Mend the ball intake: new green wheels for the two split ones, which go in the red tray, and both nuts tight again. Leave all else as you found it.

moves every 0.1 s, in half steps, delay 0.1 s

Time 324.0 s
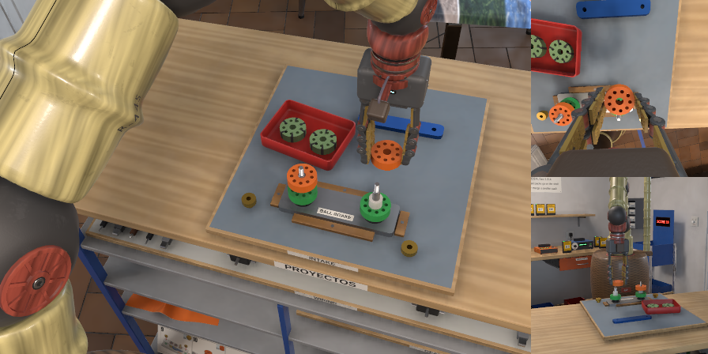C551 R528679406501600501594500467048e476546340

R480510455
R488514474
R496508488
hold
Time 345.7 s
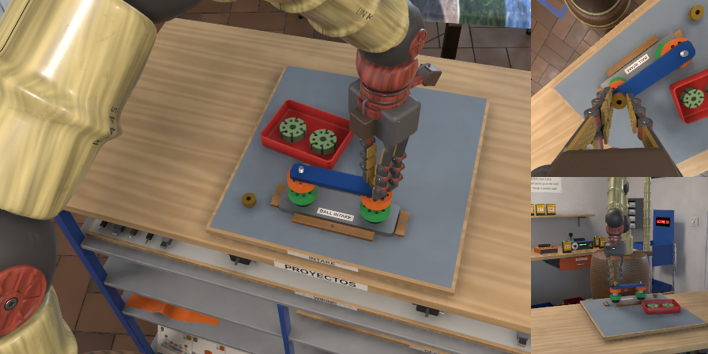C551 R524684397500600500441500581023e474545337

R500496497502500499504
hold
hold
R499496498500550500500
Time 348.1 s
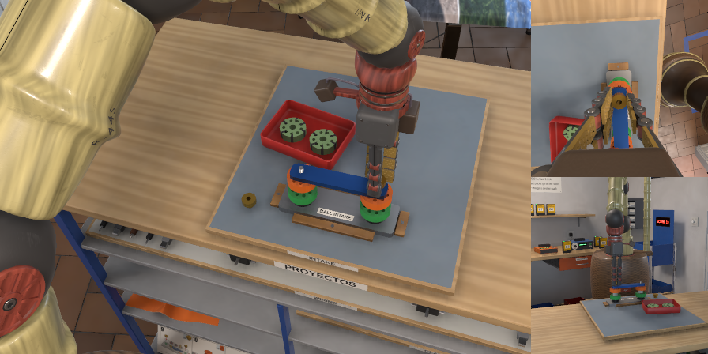C551 R524685397500600500455500411023e474545337

R499496498503626500500
R499496498503626500500
R499496498500628500510
R499496498500628500500
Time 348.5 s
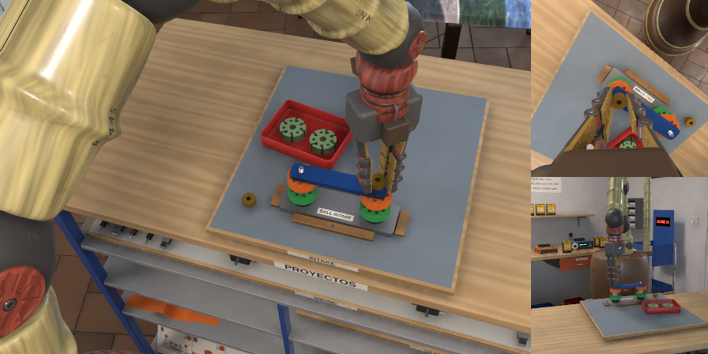C551 R524685397500600500402500479023e474545336

R499496498500620500500
R499496498502578499500
R499498498502524499500
R499498498500456500500
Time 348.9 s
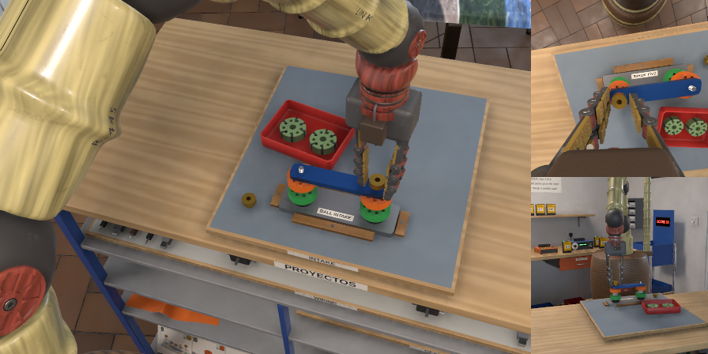C551 R524684397500600500411500545033e474545337

R499498498500404500500
R499498498500378500500
R498496497500372500500
R498496497499372498500
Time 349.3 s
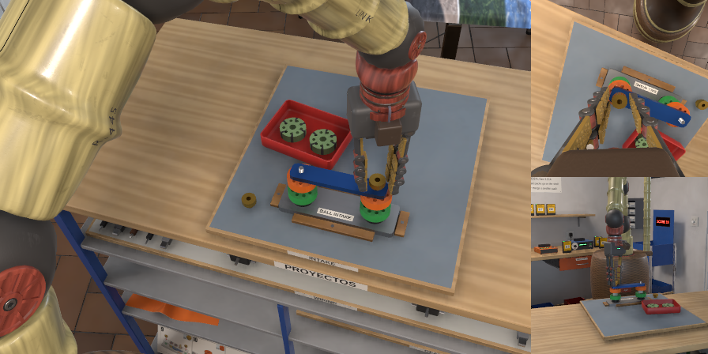C551 R524685397500600500402500481033e474545337

R500496497499372498500
R499498498500374500500
R499498498500374500500
R499496498500374500500
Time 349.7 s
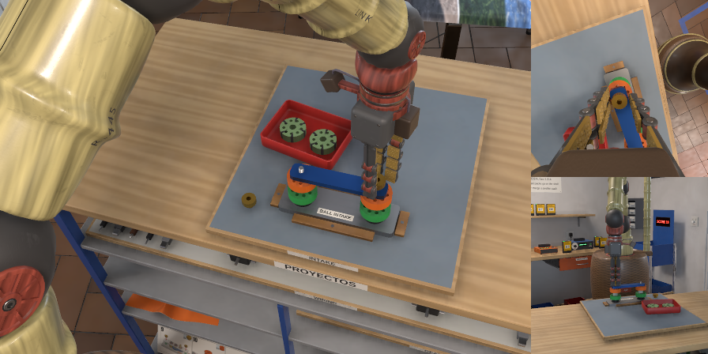C551 R524685397500600500453500412033e474545337

R499496498499372498500
R499496498499372498500
R499498498500372500500
R500498497500374500500
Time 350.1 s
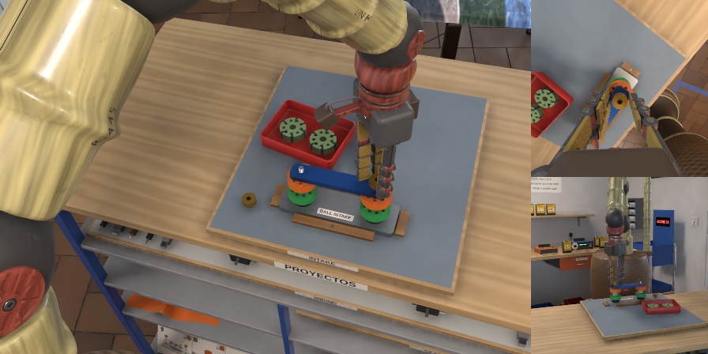C551 R524685397500600500540500408033e474545337

R500498497500374500500
R499496498499374498500
R499496498499372498500
R499496498500372500500
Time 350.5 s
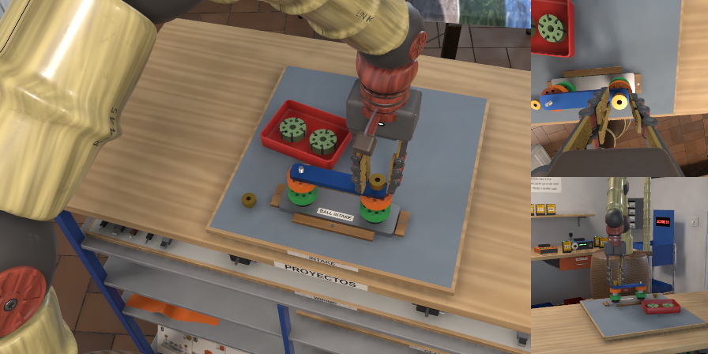C551 R524685397500600500596500473033e474545337

R499496498500374500500
R499496498500374500500
R499496498499372498500
R499498498499372498500
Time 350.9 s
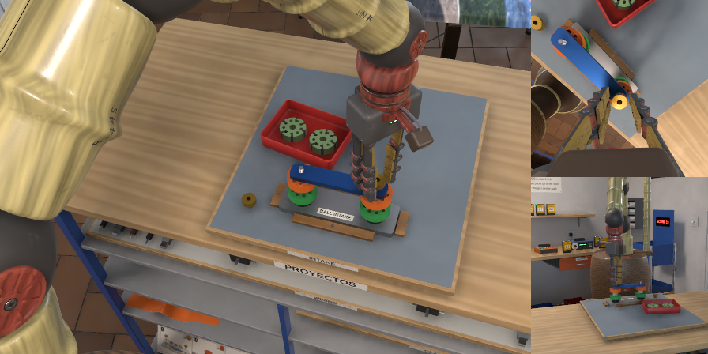C551 R524684397500600500581500558033e474545337

R499498498500374500500
R499498498500374500500
R499496498500374500485
R499496498502372499500
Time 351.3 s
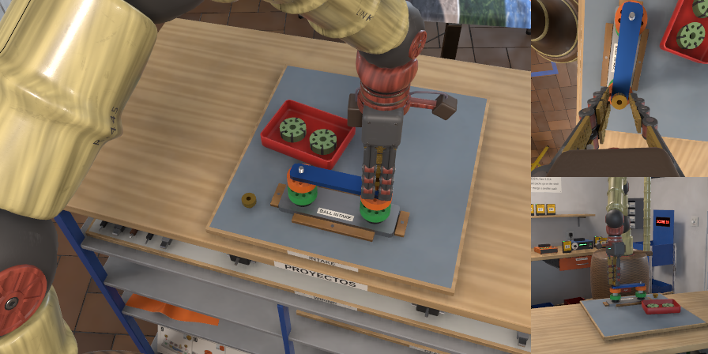C551 R524685397500600500505500600033e475545337

R499496498500380500500
R498496497500422500500
hold
R499498498
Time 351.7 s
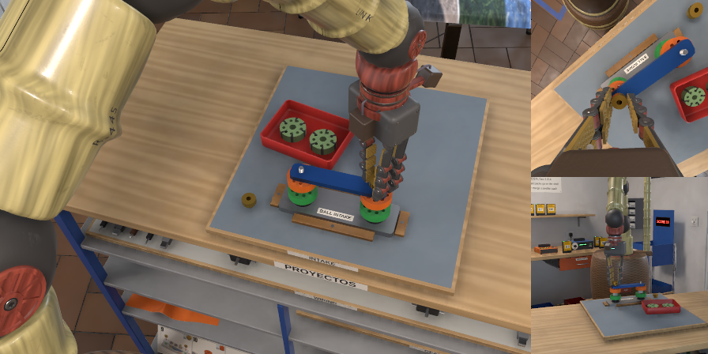C551 R524684397500600500441500581024e474545337

R499498498500500500500
hold
R499498498500500500493
R499498498500500500504
hold
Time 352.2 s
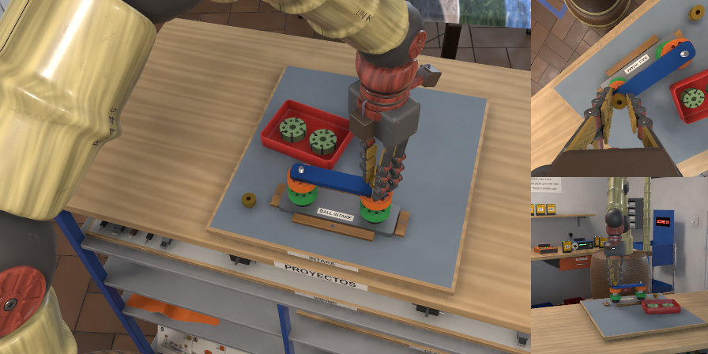C551 R524685397500600500441500581023e474545337

hold
R499498498500550500500
R499498498500600500500
R499498498500626500500
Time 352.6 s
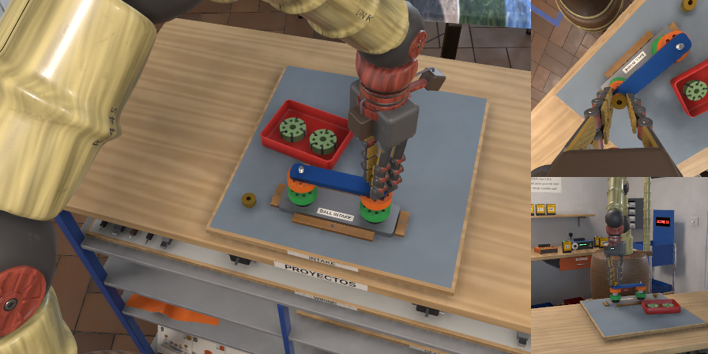C551 R524685397500600500460500592023e474545337

R499498498500626500500
R499498498500626500500
R499498498500628500500
R499498498503628500500
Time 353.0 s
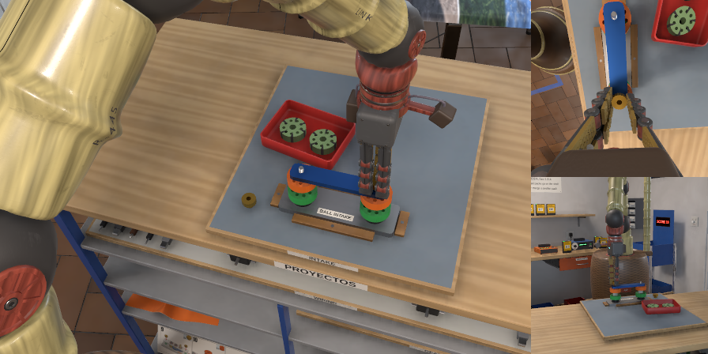C551 R524685397500600500546500589023e474545337

R499498498503628500500
R498498497501626502500
R498498497500626500500
R498498497500628500500
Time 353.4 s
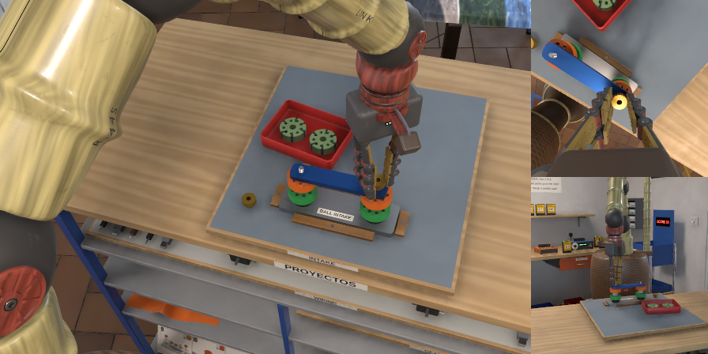C551 R524685397500600500598500520023e474545337

R498498497501628502500
R498498497501628502500
R499498498501626502500
R499498498501626502500
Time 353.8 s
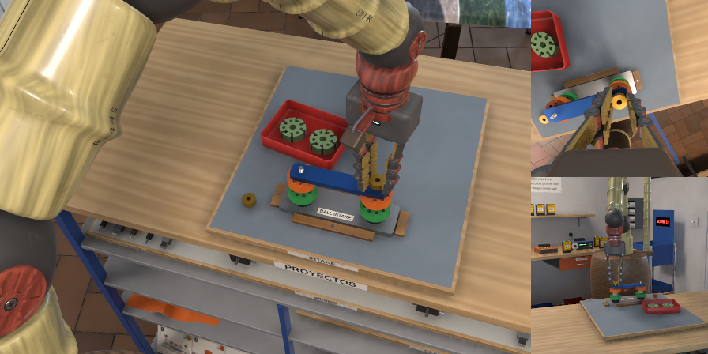C551 R524685397500600500577500436023e474545337

R499498498501628502500
R499498498500628500500
R497498500500628500500
R499498498502626499500
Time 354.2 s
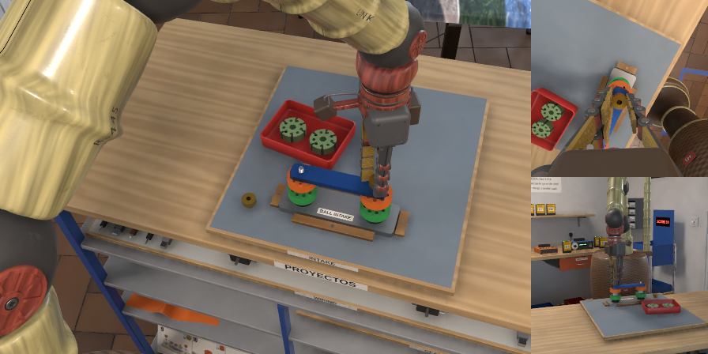C551 R524685397500600500498500400023e475545337

R499498498502626499500
R499498498503628500500
R499498498503628500500
R499498498502628499500
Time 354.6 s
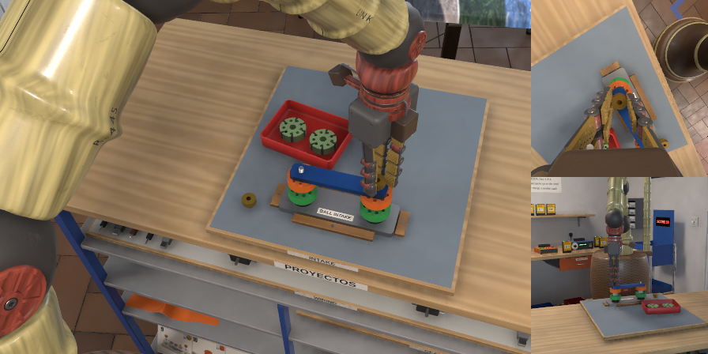C551 R524685397500600500421500439023e475545337

R499498498500626500510
R499498498500626500500
R499498498500618500500
R499498498500578500500
